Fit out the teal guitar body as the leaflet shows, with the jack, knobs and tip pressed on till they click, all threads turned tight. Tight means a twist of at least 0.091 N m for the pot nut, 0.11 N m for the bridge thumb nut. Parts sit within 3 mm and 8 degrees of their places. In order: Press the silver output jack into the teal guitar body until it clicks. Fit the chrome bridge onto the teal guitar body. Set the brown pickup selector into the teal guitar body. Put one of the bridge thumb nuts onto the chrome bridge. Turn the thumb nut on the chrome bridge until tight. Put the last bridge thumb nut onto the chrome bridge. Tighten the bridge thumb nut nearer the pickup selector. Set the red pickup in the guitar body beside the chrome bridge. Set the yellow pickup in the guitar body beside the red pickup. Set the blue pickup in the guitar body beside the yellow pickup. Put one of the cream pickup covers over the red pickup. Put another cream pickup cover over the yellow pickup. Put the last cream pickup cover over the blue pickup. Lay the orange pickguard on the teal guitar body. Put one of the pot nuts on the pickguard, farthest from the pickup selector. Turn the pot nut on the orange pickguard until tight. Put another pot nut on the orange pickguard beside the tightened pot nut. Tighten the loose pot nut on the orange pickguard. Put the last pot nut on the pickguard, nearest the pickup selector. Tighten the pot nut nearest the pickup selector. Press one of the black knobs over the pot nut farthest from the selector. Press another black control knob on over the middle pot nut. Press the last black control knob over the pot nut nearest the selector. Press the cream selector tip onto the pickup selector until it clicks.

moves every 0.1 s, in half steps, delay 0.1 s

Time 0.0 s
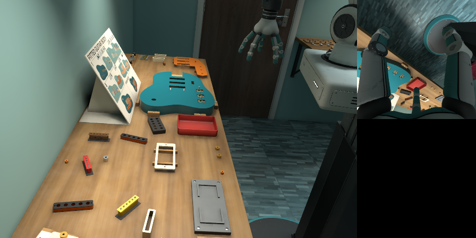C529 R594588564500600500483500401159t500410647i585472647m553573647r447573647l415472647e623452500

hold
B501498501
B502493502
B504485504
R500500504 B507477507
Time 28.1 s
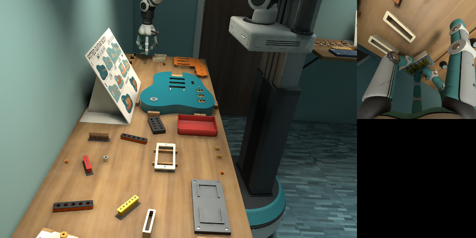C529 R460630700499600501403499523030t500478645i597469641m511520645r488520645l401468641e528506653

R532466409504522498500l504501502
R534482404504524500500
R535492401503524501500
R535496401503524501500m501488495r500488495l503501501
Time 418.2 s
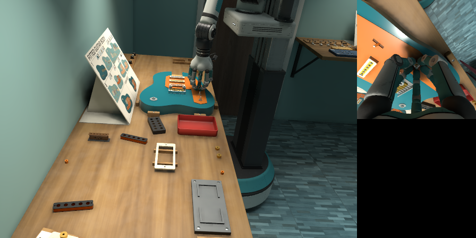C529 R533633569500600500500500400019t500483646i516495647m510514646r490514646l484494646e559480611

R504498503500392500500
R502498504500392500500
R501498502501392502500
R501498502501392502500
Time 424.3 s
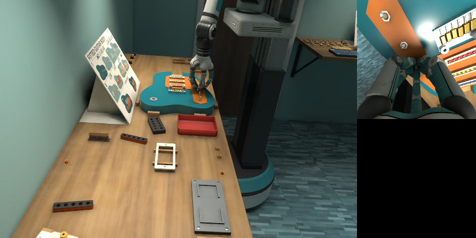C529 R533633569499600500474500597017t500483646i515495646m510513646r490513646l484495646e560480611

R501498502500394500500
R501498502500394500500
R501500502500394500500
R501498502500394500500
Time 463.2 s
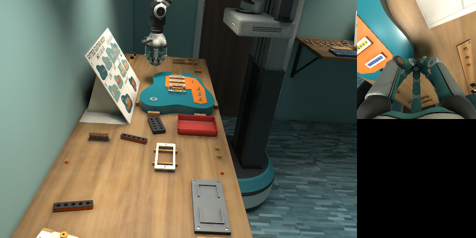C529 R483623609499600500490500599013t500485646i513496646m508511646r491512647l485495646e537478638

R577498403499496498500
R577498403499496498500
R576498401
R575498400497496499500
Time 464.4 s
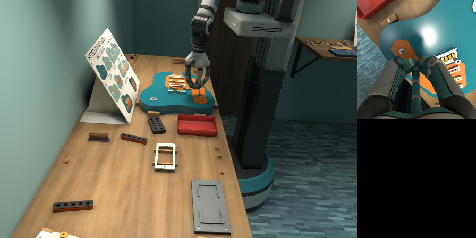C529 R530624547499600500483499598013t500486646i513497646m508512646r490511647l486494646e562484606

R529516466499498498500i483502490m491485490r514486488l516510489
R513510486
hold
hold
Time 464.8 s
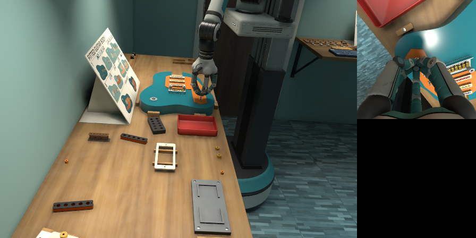C529 R533627542500600500482500598013t500486646i512495646m509511646r492512647l486496646e564487603

Rm488486490r511484489l517507490
Ri484507490m487487490r508483489l517503490
hold
R502498504i485508489m487488489r507482489l517502490
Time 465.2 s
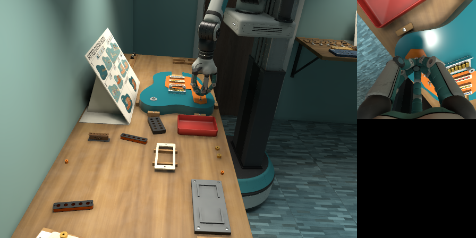C529 R533627542500600500482500598013t500486646i512494646m510510646r494513646l486497646e564487603

hold
hold
hold
R502508504i485508490m488488490r507483489l518502489
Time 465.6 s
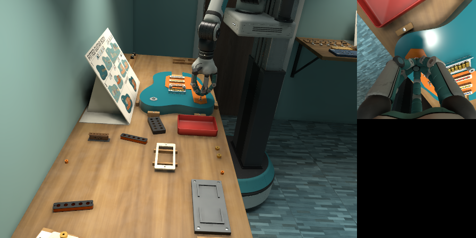C529 R533627542500600500482500598013t500486646i512494646m509511646r493513646l485496646e564487603

R500518504
R499516503
R500508500499500503500
R503506501
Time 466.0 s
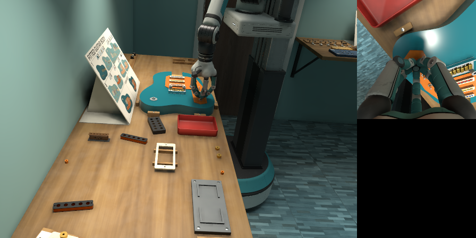C529 R533630542499600500482500598013t500486646i513497646m507512646r490511646l486493646e563489602

R504504503m491486490r511485489l517507489
Ri485504491r513486489l516509489
hold
R502498504i485502491m492486491r514487489l516511489
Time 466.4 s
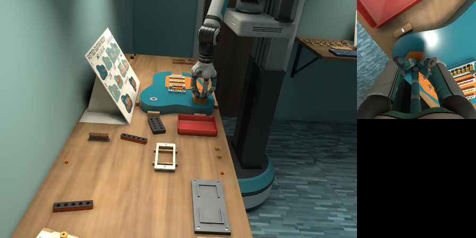C529 R533631542499600500482500598013t500486646i513498646m506512646r489510646l486492646e563490601

hold
R502500504
R502504504
R501508502
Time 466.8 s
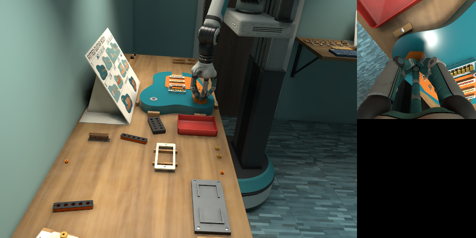C529 R533631542499600500482500598013t500486646i513497646m507512646r490511646l486493646e563490601

R501512502
R502512504i484502491m492485491r513486489l516511489
R502514504
R501516502
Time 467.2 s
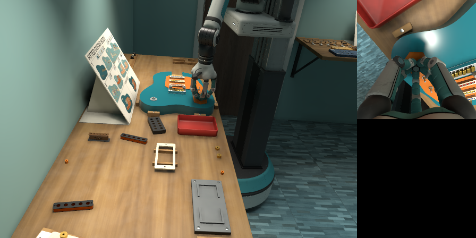C529 R533632542499600500482500598013t500486646i513497646m508511646r490511646l486494646e563491601

Ri483505490m489485489l516507490
hold
R502506504
R502498504
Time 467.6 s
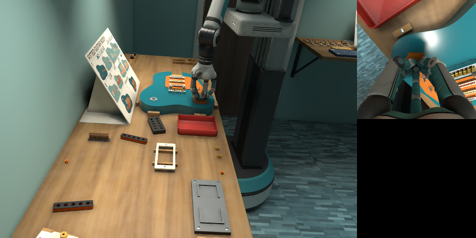C529 R533632542499600500482500598013t500486646i513497646m508511646r490511646l486494646e563491601

R502498504
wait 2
Rt500507496i491502495m495492495r506492495l508504495
Rt500501500i499500500m500499500r500499500l501500500
Rt500499500i501500500m500501500r500501500l499500500
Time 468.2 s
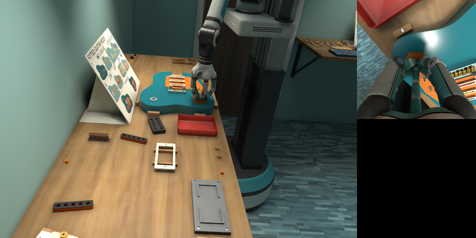C529 R533632542499600500482500598014t500485647i513497647m508512646r489511647l486493646e563491601

Rm500501500r500501500
Rt500500499i500500499m500500499l499500499
Rt500499499i501500499m501501499r500501499
Rt500495499i505498499m503504499r497504499l495499499
Rt500491500i510496500m506508500r495508500l490499501
Rm505506501r496507500l492499501
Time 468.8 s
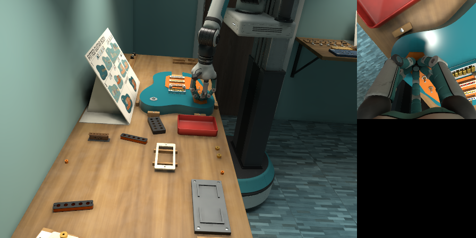C529 R533632542499600500482500598019t500482646i516496646m509514646r489513646l484492645e563491601

Ri505498501l496500501
Rt500499500r500502500
hold
R501486502
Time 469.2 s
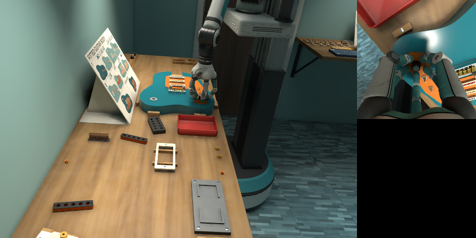C529 R533632542499600500482500598034t500475646i524493647m514520646r485520646l476492646e563491601

R501466502
R490452524
R468452558500502500500
R449462590
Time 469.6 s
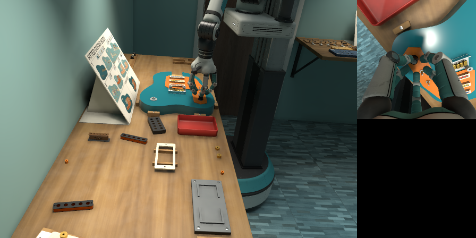C529 R531625545499600500482500598034t500475646i524493647m514520646r485520646l476492646e563486604

R438478607
R434492613502502499500
R434498613502504499500
R435498615
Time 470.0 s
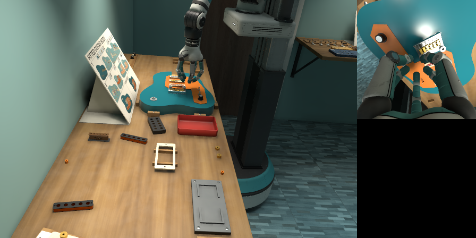C529 R516622570500600500484500599034t500475646i524493647m514520646r485520646l477492646e555477618

R435498615500502500500
R435498615500504500500
R435498615
R435498615501504502500
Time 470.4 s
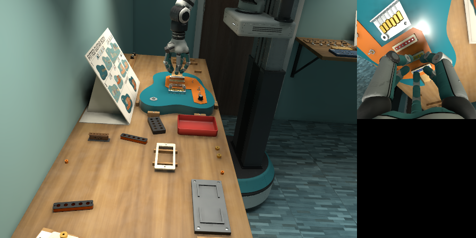C529 R502622594500600499486501599034t500475646i524493647m514520646r485520646l477492646e547474630

R434498616
R433498614501504502500
R434498613
R435500615503504501500
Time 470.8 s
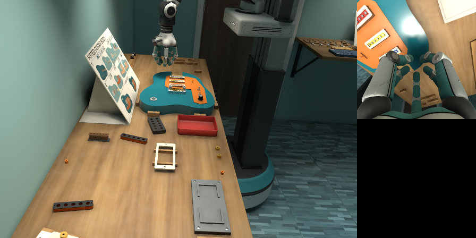C529 R487621618500600499489501599034t500475646i524493647m514520646r485520646l477492646e539474643

R434498616
R434498616500504500500
R434498613500504500500
R435498615
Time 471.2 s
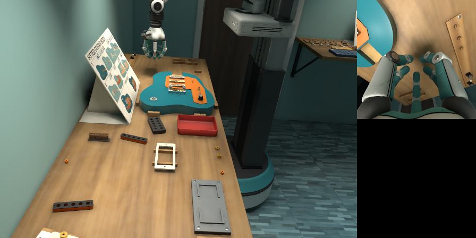C529 R474622640500600499491501600034t500475646i524493647m514520646r485520646l477492646e534476653

R434498613503502501500
R435498615501504502500
R433498614501504502500
R435500615
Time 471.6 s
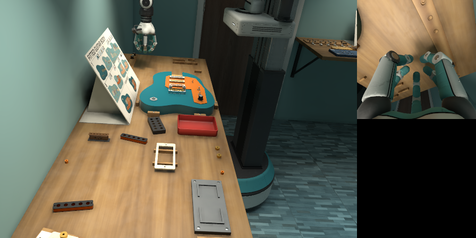C529 R460622664500600499493501600034t500475646i524493647m514520646r485520646l477492646e527481665

R435504615502502499500
R439512609501504502500
R444528597
R460538572
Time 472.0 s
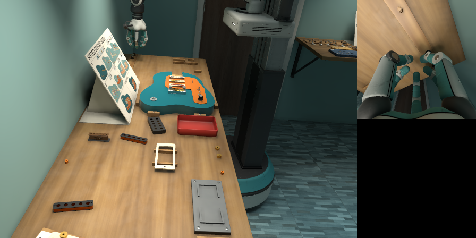C529 R446624687500600499496501600034t500475646i524493647m514520646r485520646l477492646e521490677

R476542540
R493532515
hold
R502500499
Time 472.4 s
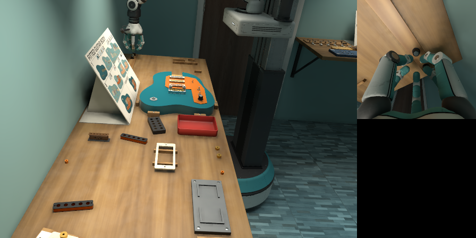C529 R441632695500600499495501600034t500475646i524493647m514520646r485520646l477492646e516500683

R502498499
hold
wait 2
R504498498
hold
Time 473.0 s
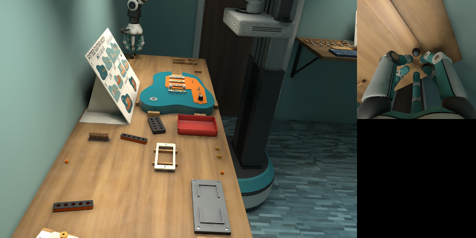C529 R441632695499600500496500600034t500475646i524493647m514520646r485520646l477492646e516501683

hold
hold
R496510493
R491524484
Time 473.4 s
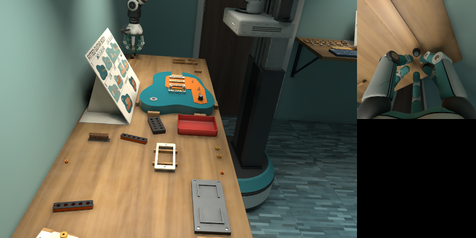C529 R441632695499600500496500600034t500475646i524493647m514520646r485520646l477492646e516500682

R490536482
R492540486500500500500
R498534492
R501524497
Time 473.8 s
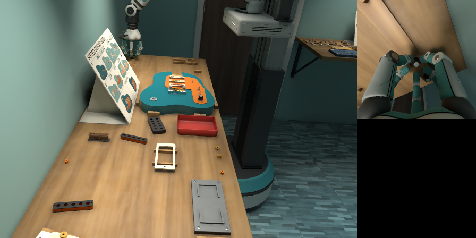C529 R439641691500600500496500600034t500475646i524493647m514520646r485520646l477492646e513508681

R501510502
hold
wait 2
Rt500503500i497501500m498497500r501498500l503501500
Rt500505500i495501500m497496500r502497500l504502500
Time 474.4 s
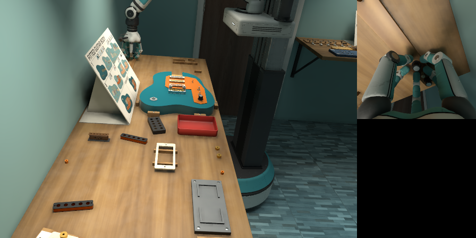C529 R439642691500600500496500600034t500475646i524493647m514520646r485520646l477492646e513509681

Ri495501500m497496500r502497500l504502500
Rt500505500i495501500m497496500r503497500l504502500
Rt500505500i495502500m497496500r503497500l504502500
Rt500505500i495502500m497496500r503496500l505502500
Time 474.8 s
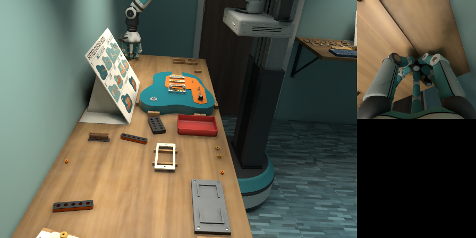C529 R439642691500600500496500600025t500480646i519494647m511516647r488517646l481494647e513509681

Rt500505500i495502500m497495500r502496500l505501500
Rt500505500i494502500m497495500r502496500l505501500
Rt500499500i494502499m500499499r501498500l500500499
Rt500504497i494502496m496494496r503496497l506502496
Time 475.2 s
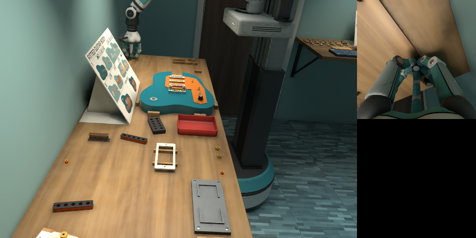C529 R439642691500600500496500600017t500485647i514496648m509513648r490514647l484495648e513509681

Rt500509495i489504492m492489492r507490493l513504492
Rt500514492i483505488m489484488r511486489l519506488
R502494499r510485490l519506489
R502486499m489485489
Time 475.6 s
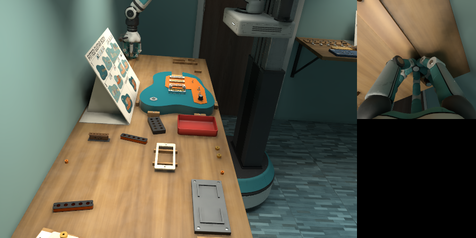C529 R439642691500600500496500600013t500486646i512496646m508511646r492513646l485496646e513509681

R502468499i484506489
R504446498i484506490
R516430480
R537424450
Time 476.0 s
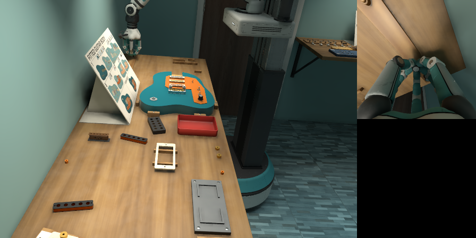C529 R439634691499600500496500600013t500486646i512496646m508511646r491513646l485496646e516501680

R554436423
R566460404501498497500
R575482395501496497500
R576494392i485507490m490485490r508484490
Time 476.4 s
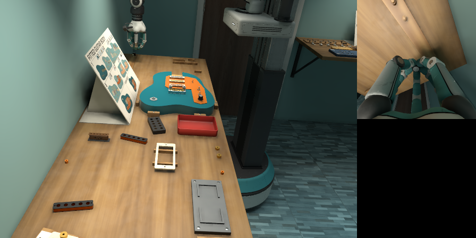C529 R449624676499600500495500600013t500486646i512496646m508511646r492513646l485496646e522489673

R576498392500498500500
R575498395497496499500
R575498395497496499500
R575498395499496498500
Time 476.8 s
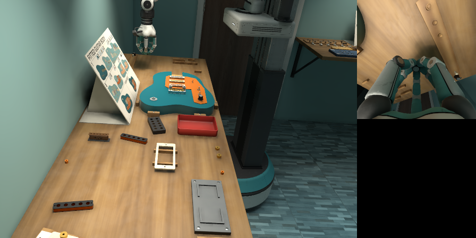C529 R467623651500600500492500600013t500486646i512496646m508511646r491513646l485495646e530479658

R576498392500496500500
R575498395
R575498395497496499500
R575498395
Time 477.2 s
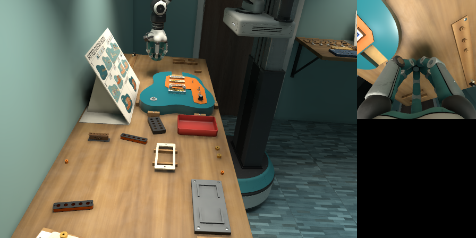C529 R483623628499600501490499599013t500486646i512496646m508511646r491513646l485495646e537475645

R575498395499496498500
R575498395499496498500
R575498395499496498500
R575498395498496501500
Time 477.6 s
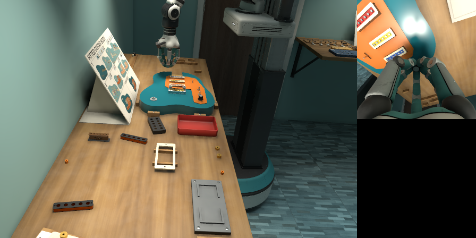C529 R497623608500600501487499599013t500486646i512496646m508511646r491513646l485495646e543474636

R575498395498496501500
R575498395
R575498395499498498500
R575500395499496498500
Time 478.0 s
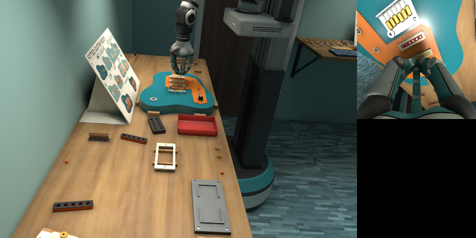C529 R512623585499600501485499599013t500486646i512496646m508511646r491513646l485495646e552474624

R570500398
R567504406497498499500t499512493r508483489
R554510425
R538516449
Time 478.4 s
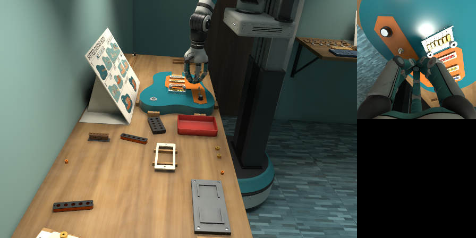C529 R527624563500600501483499598013t500486646i512496646m507511646r491513646l485495646e560478613

R520514473
R510506492
hold
hold
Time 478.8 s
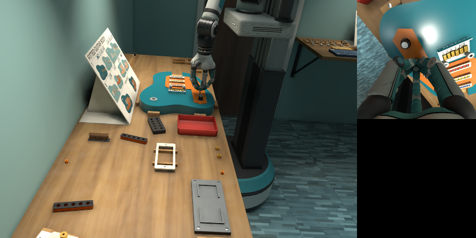C529 R533627555500600500483500598013t500486646i512496646m507511646r491512646l485495646e562481608

R501498502
hold
hold
R501504502
R501510502
